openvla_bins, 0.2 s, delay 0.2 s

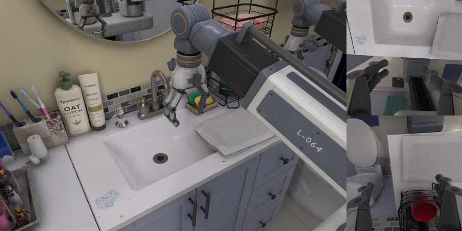R 467 -180 1027, 1 82 58, -85 31 -43, 126, tips 0 -75 146, 12 74 147, -12 74 147. L 38 -4 688, 1 82 57, 85 -31 43, 71, tips 0 46 146, 12 -42 147, -12 -42 147. Camera 630, -1 -82 -58

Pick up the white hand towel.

131 128 128 128 128 128 255 128 128 128 128 128 128 128 128 128 155 119 155 130 129 127 149 128 138 129 128 119 129 128 119 129
